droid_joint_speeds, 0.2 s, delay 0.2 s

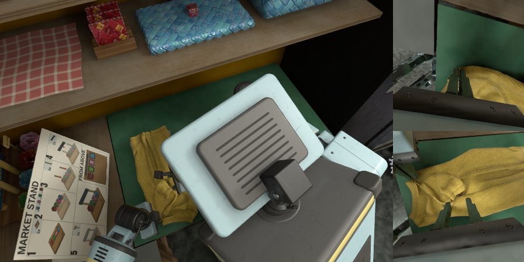R joints 121 6 -94 109 68 -80 37, 438 87 96, 34 19 -92, 89 -39 25, 34. L joints 99 63 -82 127 -94 76 128, 388 223 20, -6 -24 -97, 92 -40 5, 4. Torso joints 371. Base. Camera 127 216 980, 40 -33 -86, -70 -72 -4

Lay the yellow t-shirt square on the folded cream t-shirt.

[-0.07, -0.16, -0.06, -0.23, -0.04, 0.02, -0.04, 0.69, -0.04, 0.04, 0.03, -0.08, 0.18, -0.07, -0.16, 0.95, 0.000, 0.000, 0.000, 0.00]
